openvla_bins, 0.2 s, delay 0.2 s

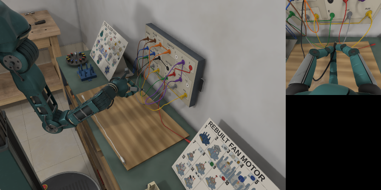R -34 -30 1127, 67 6 74, 25 92 -30, 5, tips 0 -7 152, 14 8 156, -7 4 152. Base. Camera 1766, 2 -77 -63

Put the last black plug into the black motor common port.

141 112 132 149 142 116 0 128 128 128 128 128 128 128 128 128 128 128 128
